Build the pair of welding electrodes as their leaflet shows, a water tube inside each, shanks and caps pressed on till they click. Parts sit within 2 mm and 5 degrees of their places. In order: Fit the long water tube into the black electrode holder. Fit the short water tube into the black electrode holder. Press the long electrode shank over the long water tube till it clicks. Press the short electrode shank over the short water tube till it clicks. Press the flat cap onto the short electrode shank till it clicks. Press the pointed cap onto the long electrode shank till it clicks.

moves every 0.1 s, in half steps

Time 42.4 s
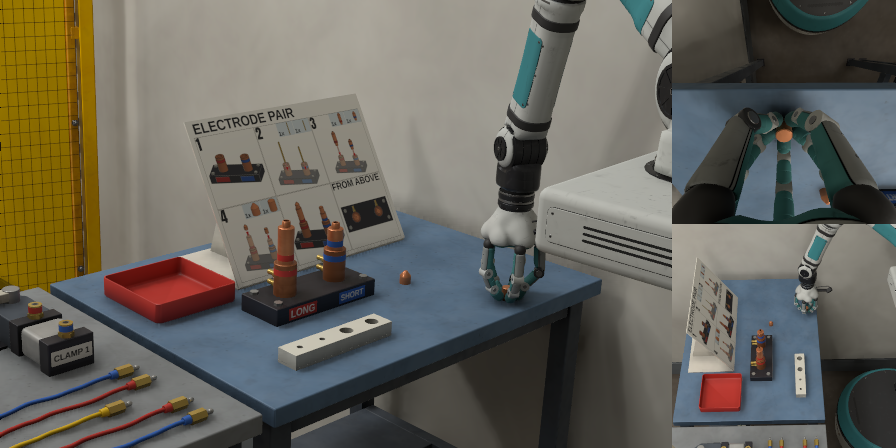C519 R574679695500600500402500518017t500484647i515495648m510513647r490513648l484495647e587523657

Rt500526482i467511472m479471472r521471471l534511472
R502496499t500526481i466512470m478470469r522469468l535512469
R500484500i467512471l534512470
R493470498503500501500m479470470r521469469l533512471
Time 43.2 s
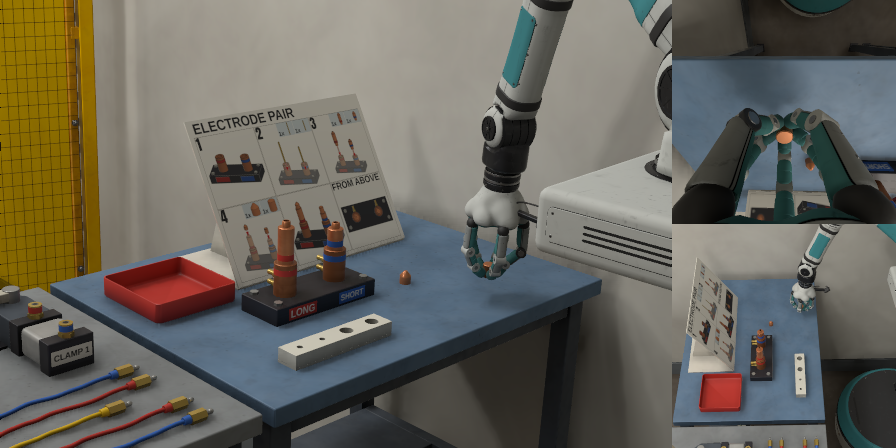C519 R563668695495599510402494518013t500487645i513495646m508513646r492513646l487495646e584513649

R403454494517500513500
R403454494513500513500
R404452496508500510500
R404452498503498508500i468513471m480469469r520468469
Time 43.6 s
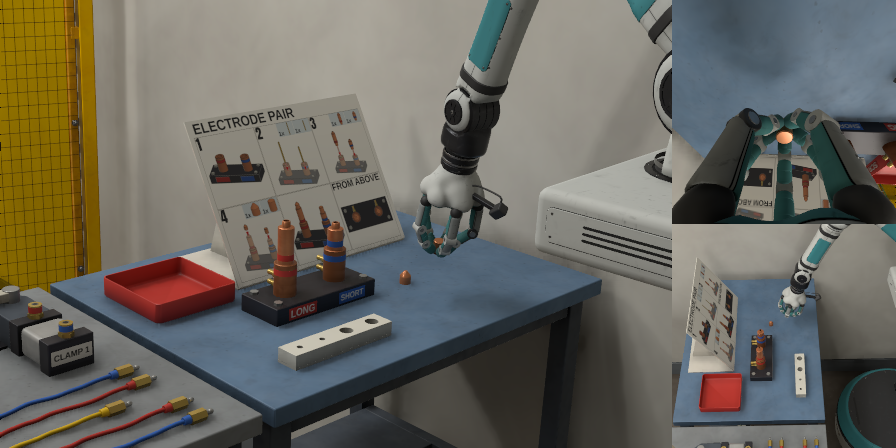C519 R541658695487597520403484517013t500487645i513495646m508513646r492513646l487495646e577508640

R403454499494498502500
R403454499486500496500
R403454499482500489500
R403454499478500484500
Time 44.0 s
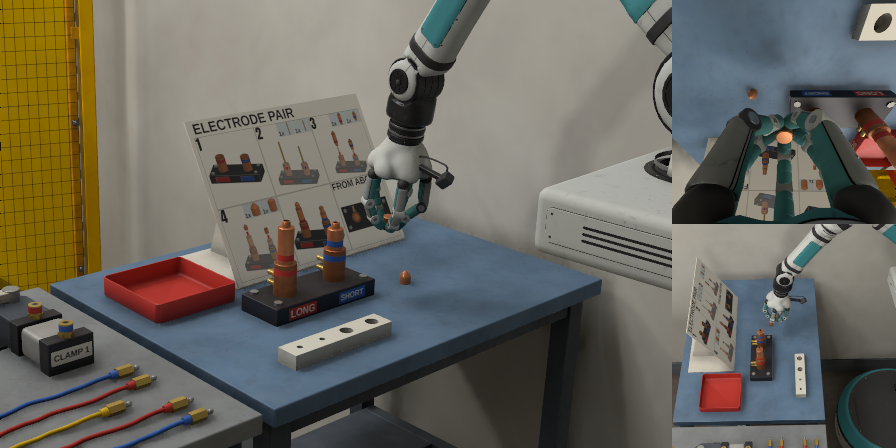C519 R519648694490599512402488517013t500487645i513495646m508512646r492513646l487495646e569509636

R409456499480500484500
R420460499483500487500i468514472m480469470r520468469l533514472
R442470498
R466482499
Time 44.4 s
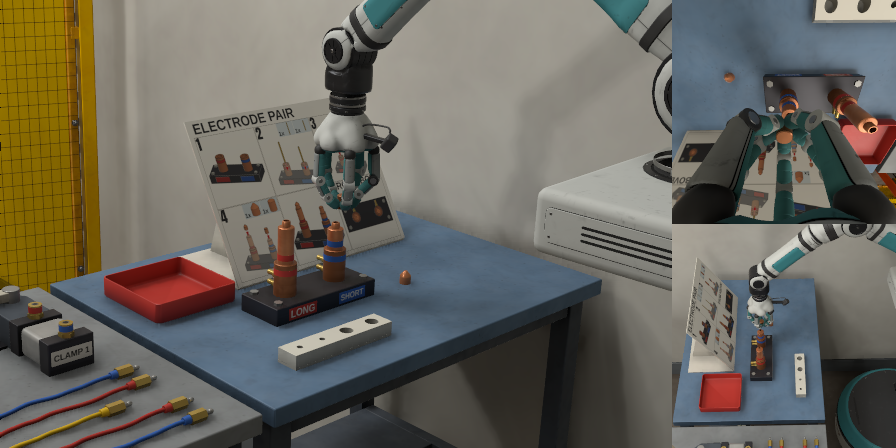C519 R503641694500600501402500518013t500487645i513495646m508512646r491513646l486495646e561517636

R487490500
hold
hold
hold
hold
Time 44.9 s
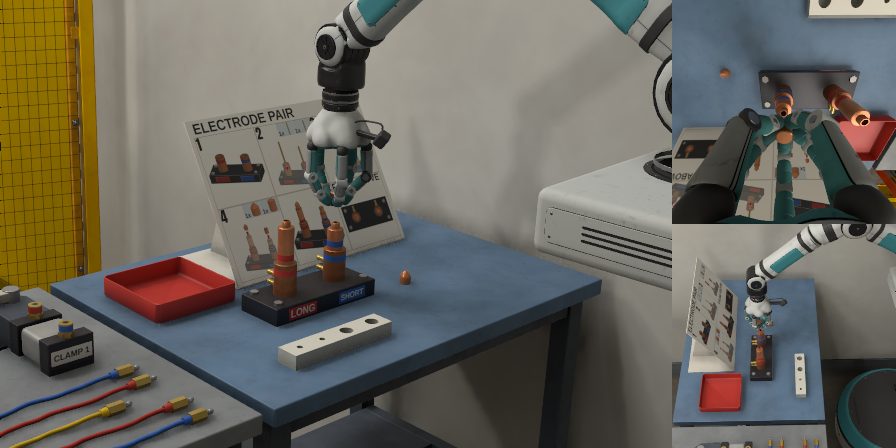C519 R499639694500600500402500518013t500487645i513496646m508512646r491513646l486495646e560518636

R504510499
R504524499
R504532499
R504534499
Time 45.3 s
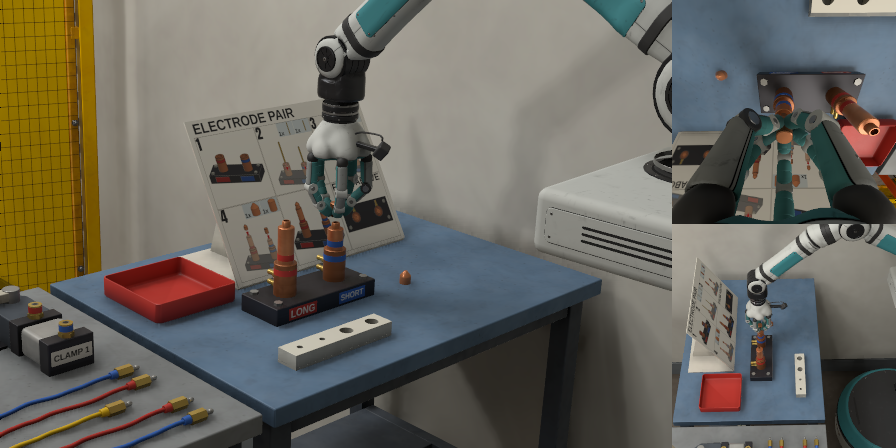C519 R500645694500600500402500518013t500487645i513496646m508512646r491513646l486495646e559520637

R504528499500500500500t500524483i468514472m480469469r519467469l532514472
R504520499
R504514501
R504514499
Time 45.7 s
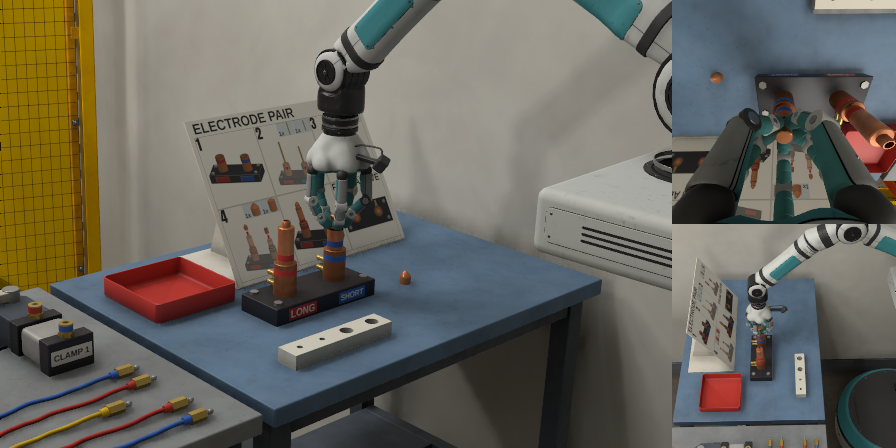C519 R500649694500600500402500518013t500487645i513496646m508512646r491512646l486495646e558523638

R504516499
R504520499
R504520499
Rt500525482i467511471m479470471r522470470l534512471
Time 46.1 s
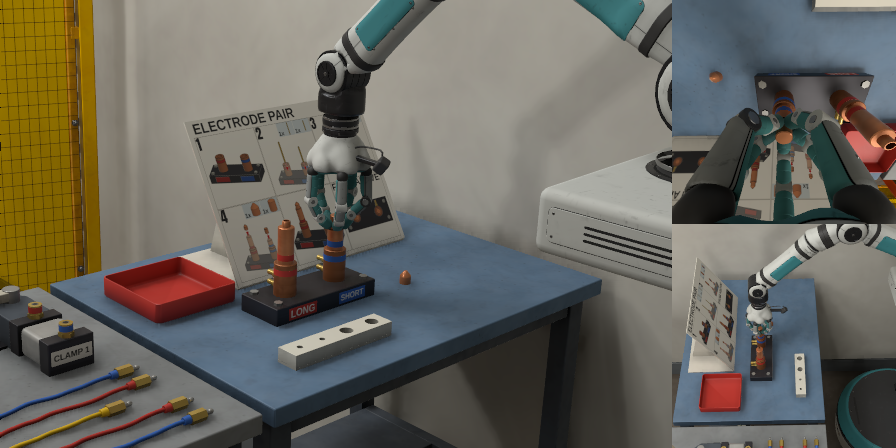C519 R500650694499600501402499518013t500486645i513496646m508512646r491512646l486495646e558523639

hold
hold
R504512499
R502506499
R502498499
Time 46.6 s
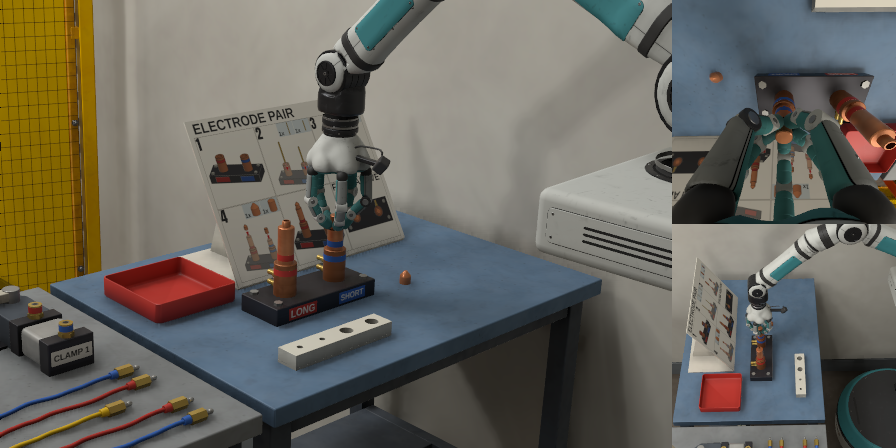C519 R500650694500600501402499518013t500486645i513495645m508512646r492512646l487494646e558523639

R502492499
hold
hold
Rt500520487i474509480m484476479r517476479l527510480
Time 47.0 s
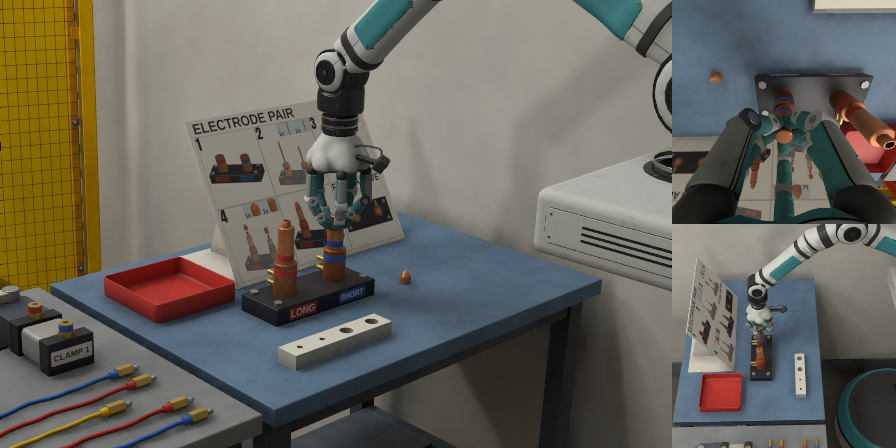C519 R500649694500600500402500518013t500486645i513495645m508512646r492512646l487494646e558523638

R503496501t500507496i490504494m494491494r506491494l510504494
Rt500499500i500500501m500500501r500499500l501500500
R502498499i500500499m500501500r500501500l499500500
R502500499t500500499i500500499
R502498499t500500499i500500499m500500499r500500499l500500499
R503488501t500498499i502499499m501502499r499502499l498499499
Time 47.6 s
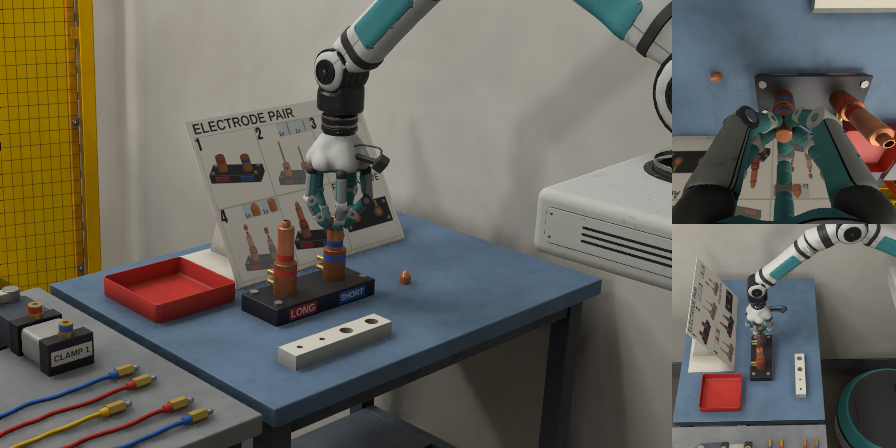C519 R500649694500600500402500518018t500483646i516494646m509514647r490514647l484494647e558523638

R504472501t500493499i506498499m504506499r496506499l494498499
R514448504t500488500i511497500m507509500r493509500l489498500
R527436510t500490501m506507501l491498501
R549468526t500495501i506499501r496504501l494499501
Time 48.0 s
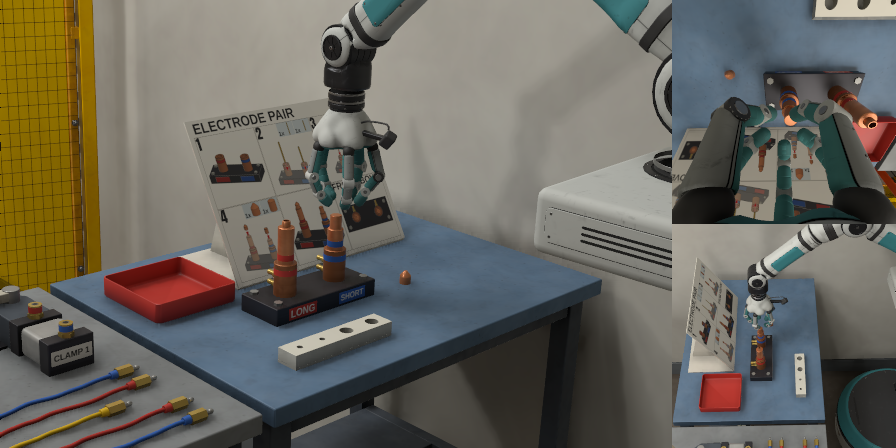C519 R503638696500600501402499518038t500472646i525491646m515522646r484522646l475491646e561517637

R570514538
R577548540
R574562539
R571568535
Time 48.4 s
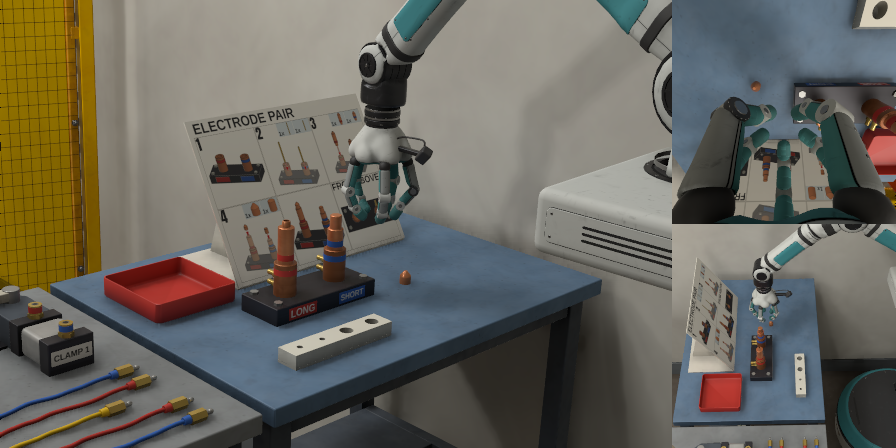C519 R519650704500600500402500518040t500472646i526491646m516522647r483522647l474491646e566519643

R568568534
R561566530
R548562524
R528548514
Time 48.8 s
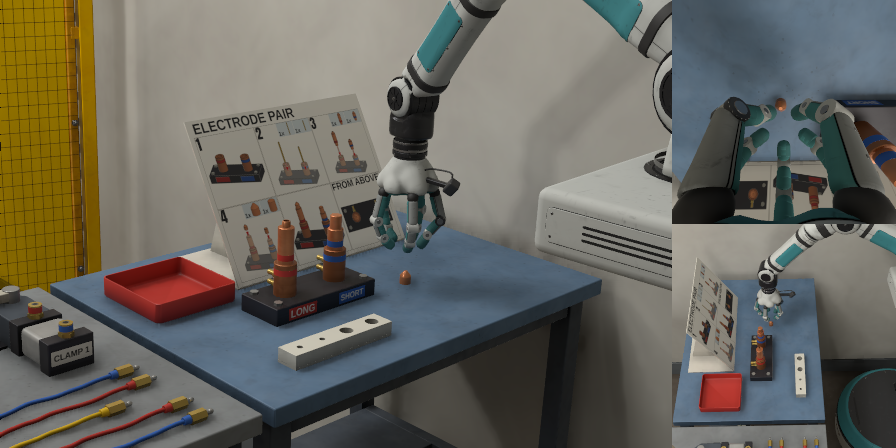C519 R531664710500600500402500518040t500472646i526491646m516522647r483522647l474491646e569526651

R512532504
R504514501
hold
hold
hold
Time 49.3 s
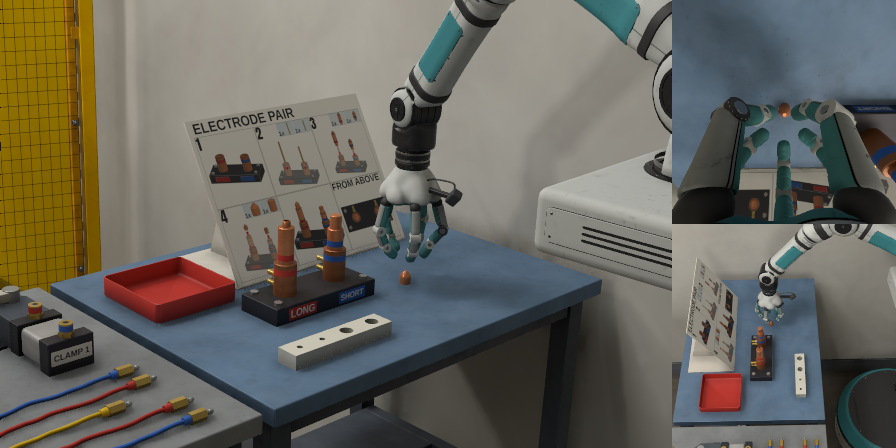C519 R531667711500600500402500518040t500472646i526491646m516522647r483522647l474491646e569529653

hold
R502510499t500503500i497501500m498497500r502497500l503501500
R501522497t500504500i496502500m497496500r503496500l504502500
R501538497t500504500r503496500l504502500
R502548499t500502499i497501498m498496498r503497498l504501498
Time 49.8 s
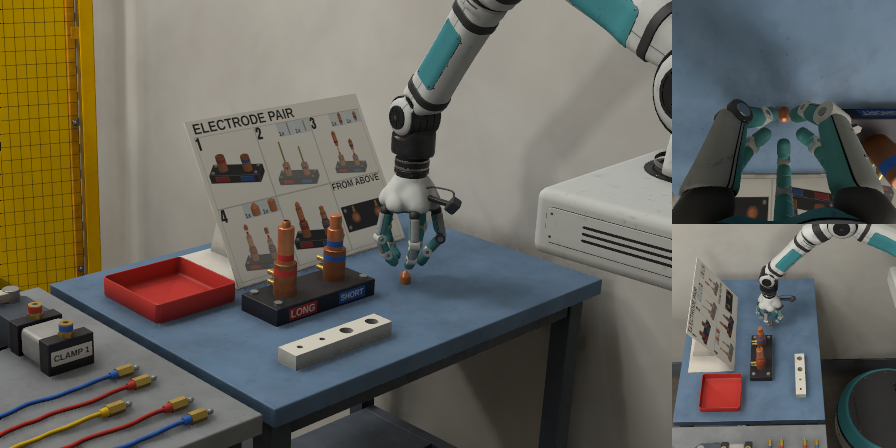C519 R531672711500600500402500518032t500475646i523493646m514519647r486519647l477493647e568533654

R502542499t500510496i486504493m491488493r509488493l514505493
R501528497t500502500i499500500m500500501r501500500l501500500
R501512497t500504498i494502498m496494497r504494497l506502497
Rt500504498i494502498m496495497r504494497l506502497
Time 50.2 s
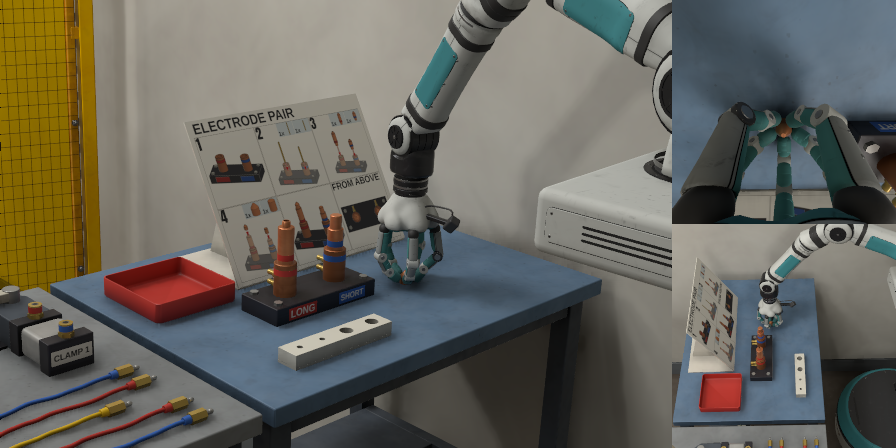C519 R531679711500600500402500518020t500480645i517494644m510514645r490514644l483495644e567538656

R502500499t500497502i504499503m503504502r497504503l496498503
Ri506498504m505507504l493498504
R502498499t500495503i507498504m505508504r495507504l493498504
Rt500498501i503499501m502503501r498503501l497499501
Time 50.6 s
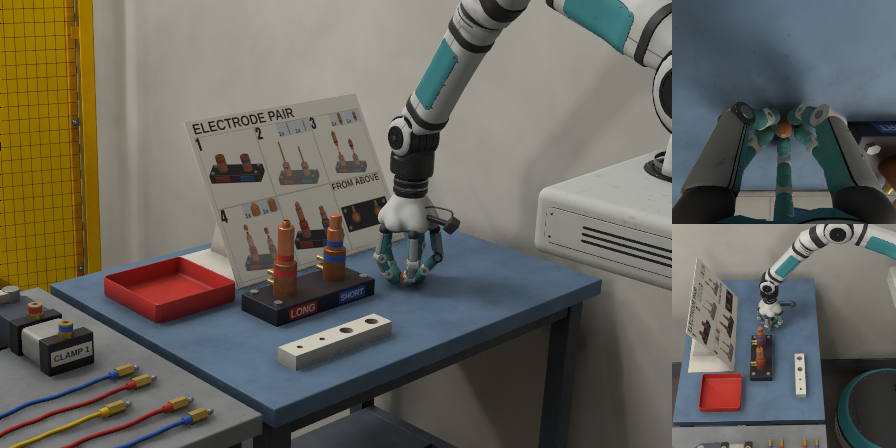C519 R531679711500600500402500518028t500478647i521493647m513518647r487518647l479493647e567538656

hold
hold
Rt500504500i495502500m498496500r503496500l504502500
Rt500506500m497496500l505502500
Ri494502500m497496500r503495500l505502500
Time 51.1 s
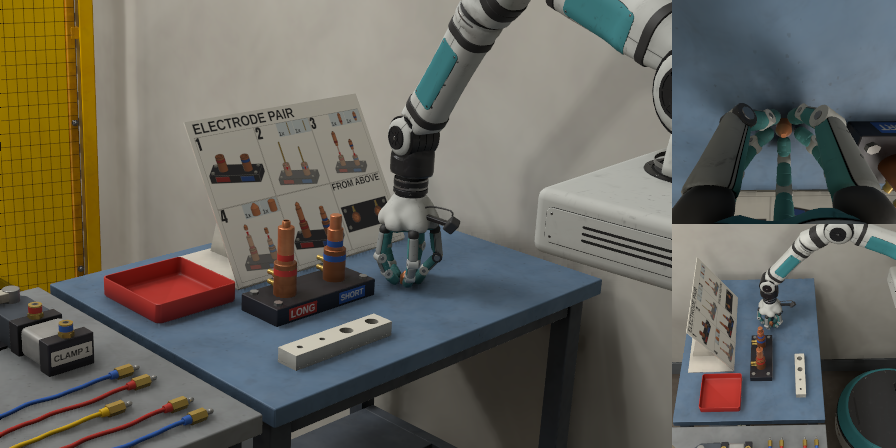C519 R531679711500600500402500518024t500480647i519494647m512517647r488516647l481494647e567538656

Rt500506500i494502500m496495500r504495500l506502500
Rt500506500i494502500r504495500l506502500
Rt500501499i498500499m497495499r503497499l506502499
Rt500506497i490503495m495493496r506492495l508503496
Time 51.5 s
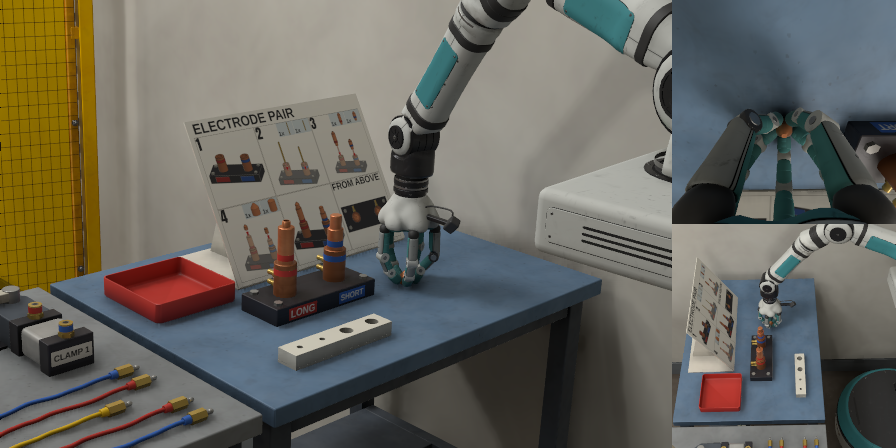C519 R531679711500600500402500518017t500484648i516495648m510513648r490514648l485495648e567538656

Rt500517490i476507484m486481485r514480484l522507485
Rt500526482i465511471m479472473r521471472l533511472
Rt500528480i462512467m477470469r522469468l536511469
R502492499l534511469
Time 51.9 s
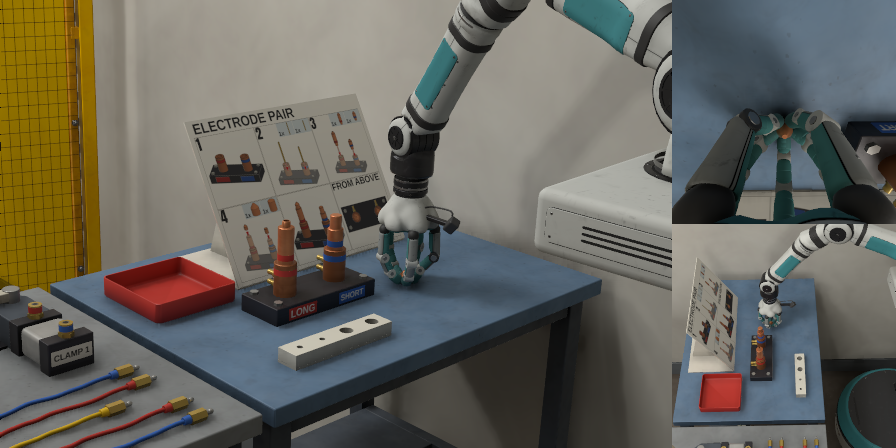C519 R531679711500600500402500518013t500486646i515497647m509512647r491511647l487496646e567538656

R502480499t500526481l534511471
R501460497503500503500i462510468
R499438496511500507500m478470469r523471470
R495422491519500513500
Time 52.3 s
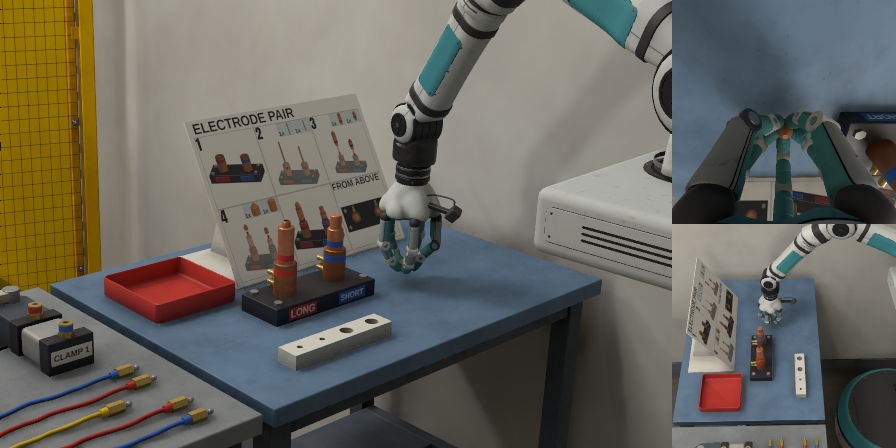C519 R531671711497600504402497518013t500486646i515497647m509512647r491511646l487496646e569530653

R487416485525500517500
R477416476525500519500
R465422470523500520500
R454430465519500519500i462509467r524472469l533511471
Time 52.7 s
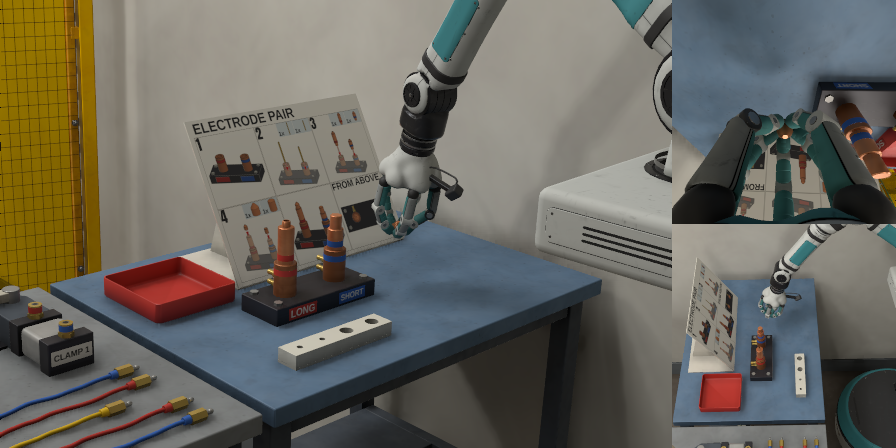C519 R525654707484596522403480516013t500486646i515497647m509512647r491511646l487496646e572513642

R444440458511498515500
R435450452503498509500
R428460448494500502500
R423468446485500494500m476471468r523471470l533510472
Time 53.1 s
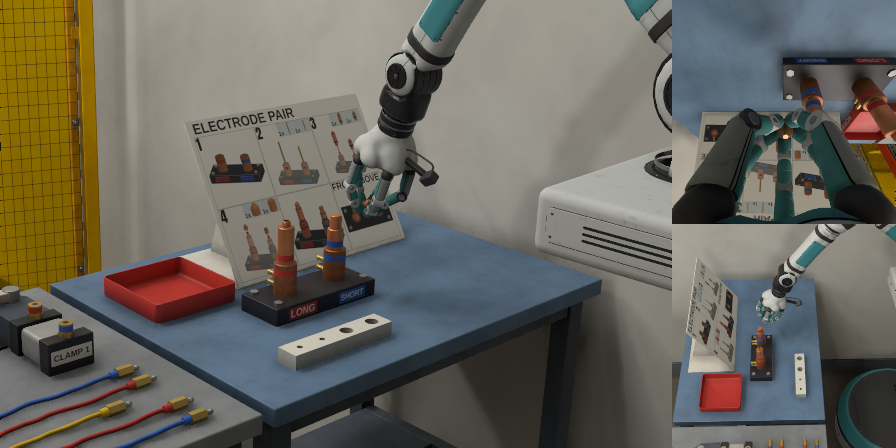C519 R511642697477594526405473515013t500486646i514495647m511511647r492512646l487497646e570506632

R420472444479498488500
R420474444475498481500m475472468r522471470l533508472
R420474444473500477500
R423476448478500478500
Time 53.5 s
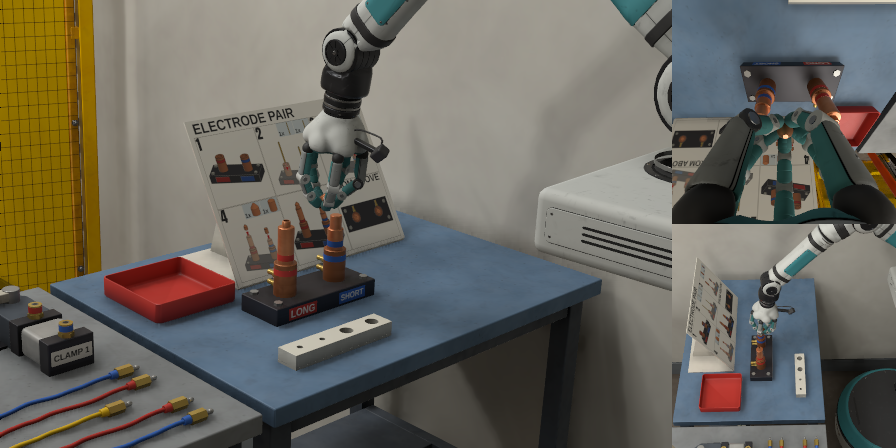C519 R495638686488599511403486517013t500486646i514495647m510511646r492512646l487497646e561510628

R429478452483500480500
R447482461487500487500
R466488475
R484492489
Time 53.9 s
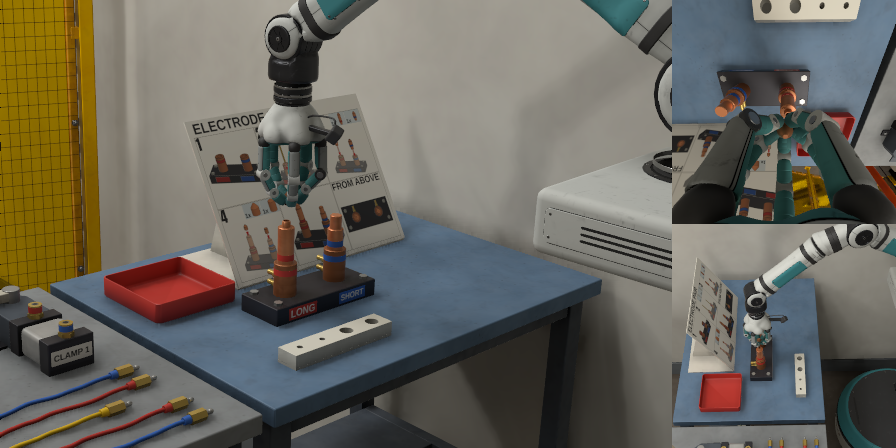C519 R481634675500600500402500518013t500486646i514495647m510511646r492512646l487496646e553517627

R496494495
hold
Rt501526482i462511467m474472468r522471471l533508473
hold
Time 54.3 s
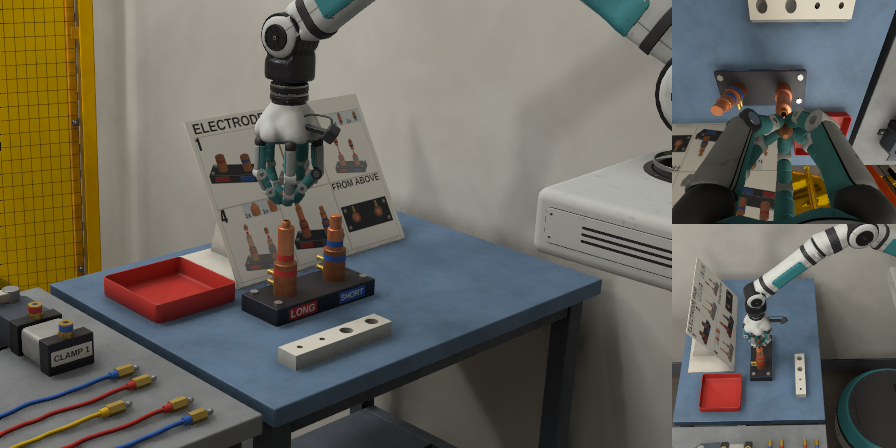C519 R480633675500600500402500518013t500486646i514495647m510511646r492512646l487496646e553517626

R502498499
hold
hold
Rt501526482r524473471
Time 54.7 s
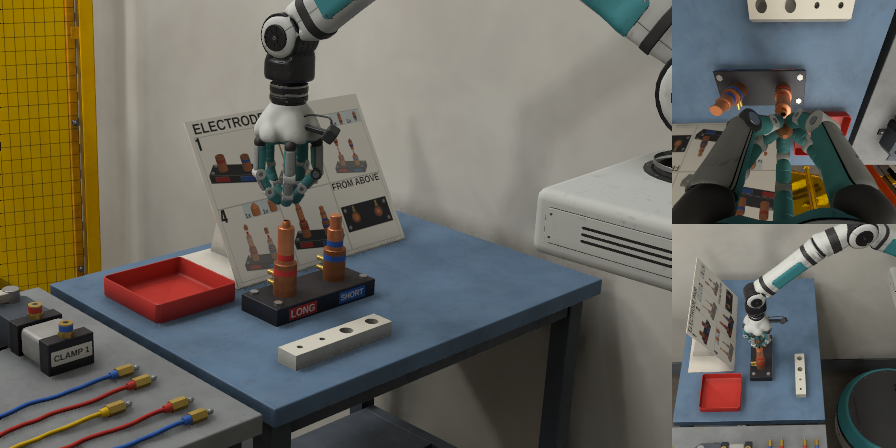C519 R480633675500600500402500518013t500486646i515497647m509512646r491511646l488495646e553517626

R505504503t501526482l533510473
R505516503t501526482m476470468r525473471
R505528503t501526482l532511473
R505532503t501526482
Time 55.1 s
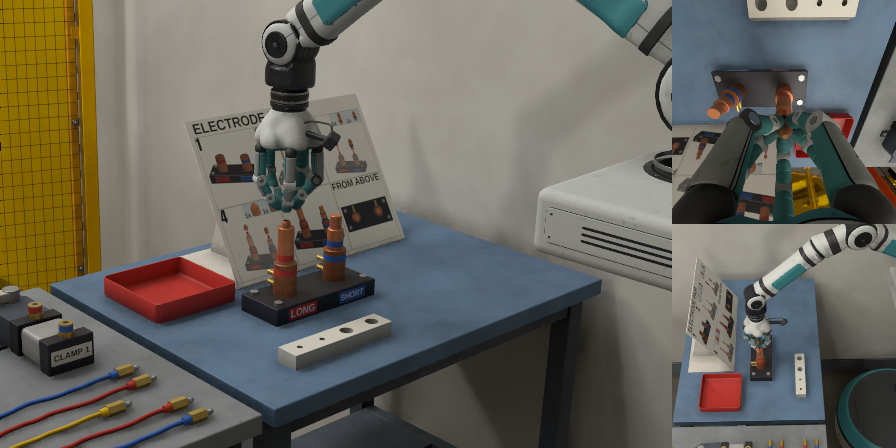C519 R480637675500600500402500518013t500486646i515497647m509512646r491511646l487495646e552519627

R505530503t501526482i461509467
R503522501t501526482
R504516499t501526482
R504518501t501526482
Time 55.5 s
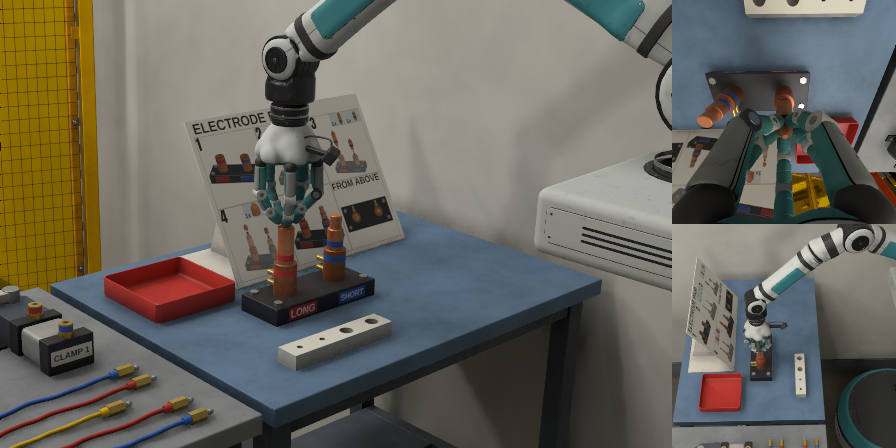C519 R480642675500600500402500518013t500486646i514496647m509512646r492511646l487496646e550522628

R503518501t501526481
R503518501t501526481
R503520503t501526481l533509473
Ri463512469m478470470r522470469l534511470
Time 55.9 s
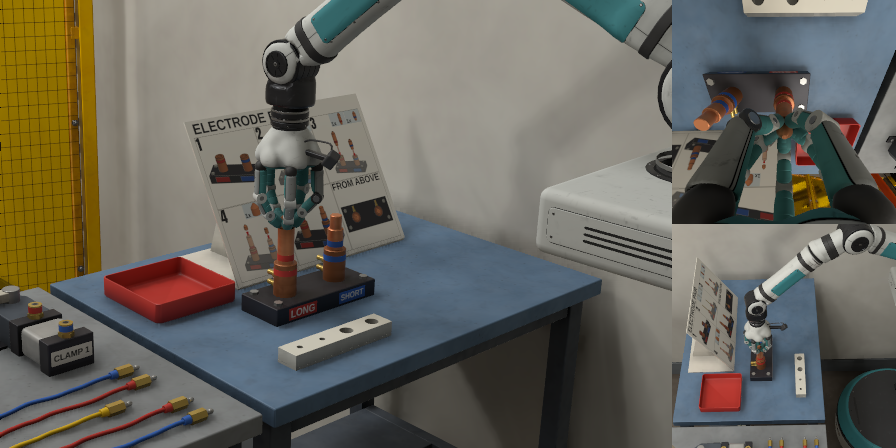C519 R480643675499600500402499518013t500486646i514496646m509512646r492512646l487496646e550523629

hold
hold
R503514501
R503506501
R503498501
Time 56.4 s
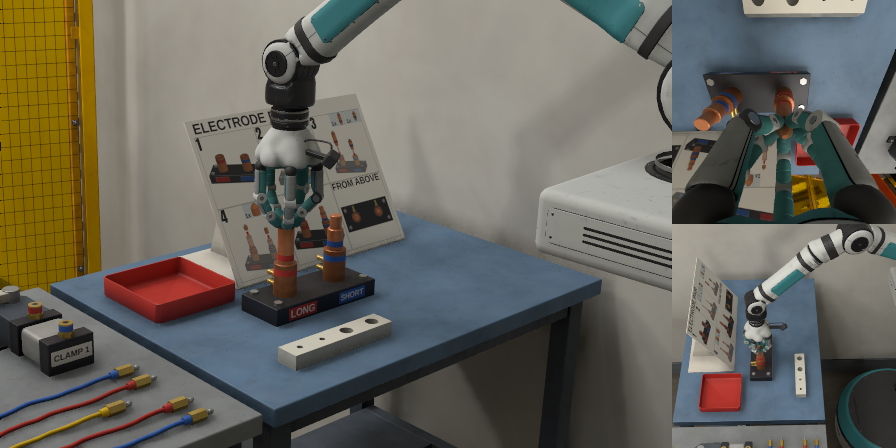C519 R480643675500600499402500518013t500486646i514496647m510511646r491511646l487496646e550523629

R503492501
R503490501
hold
hold
R503492501t500514491i479506486m487483487r513483487l519506487
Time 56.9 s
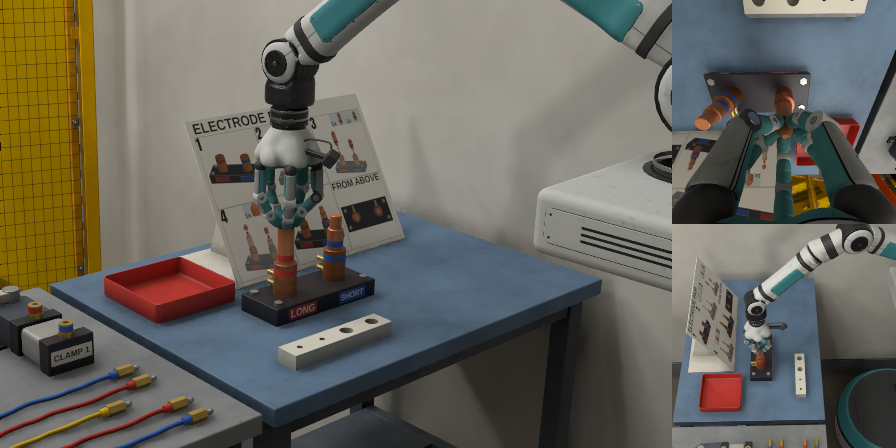C519 R480643675500600499402500518013t500486646i515496647m510511646r491511646l487496646e550522628

R503494501t500499500i499500500m500499500r500499500l501500500
R503496501i501500500m500501500r499500500l499500500
Rr500500499
Rt500500499m500500499r500500499l500500499
Ri500500499m500500499r500501499l500500499
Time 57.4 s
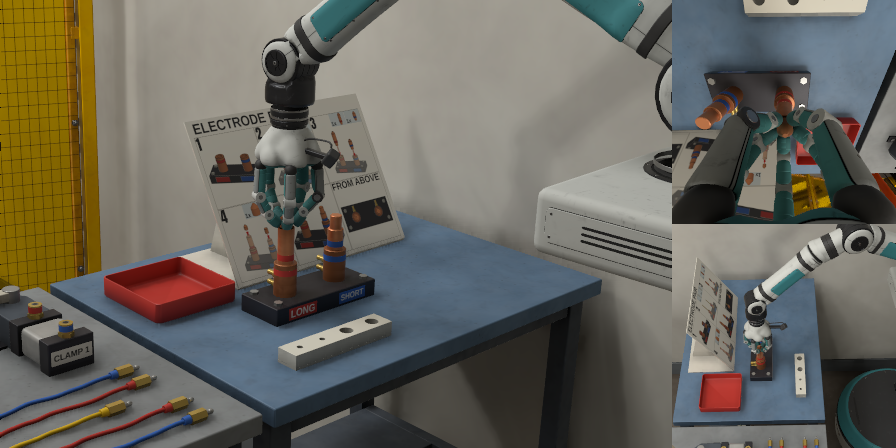C519 R480643675500600500402500518018t500483647i518495648m512513647r490513647l485495646e550522628

R504488501t500496499i503499499m502503499r497504499l496499499
R504472499t500491500i508497498m504507499r495508500l491497500
R509450495t500488500i512495498m506510499r494509500l489496500
R515438489503500503500t500488501i511495500m506510500r493510501l488496501
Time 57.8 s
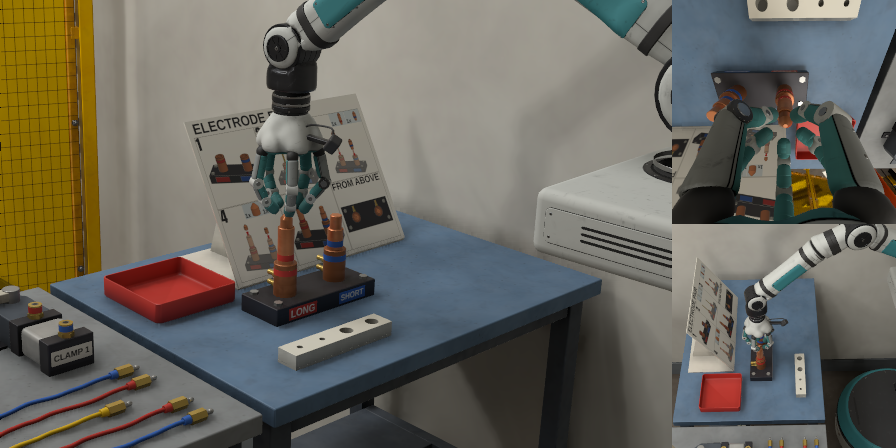C519 R481635675499600500402499518036t500473646i526492646m516520646r485520646l477492646e552519627

R521444482511500515500t500489501i510496501m506510501r493510501l488496501
R527460474517500526500t500490501i509497501m506509501r493509501l489496501
R531470473518500530500t500494500
R529472473518500530500
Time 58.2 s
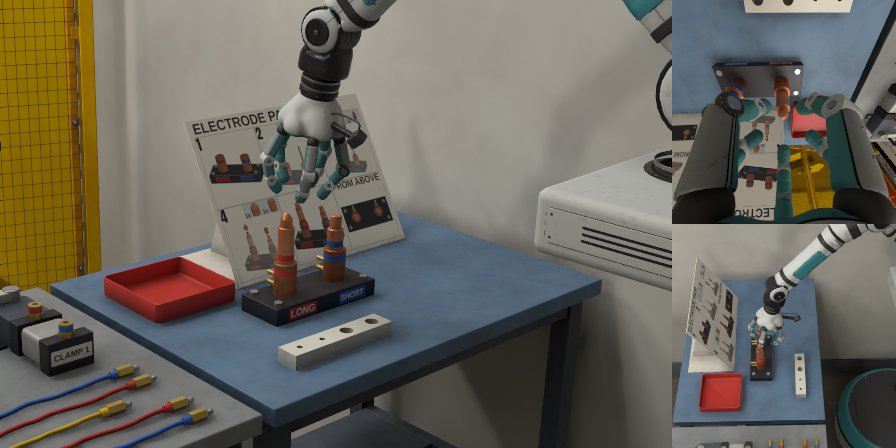C519 R485627670481597513404479517059t500462647i535488647m522530647r478530647l465488647e563503619

R527474474518500528500
R528476476515500525500
R525480479510500518500
R518484485506500511500
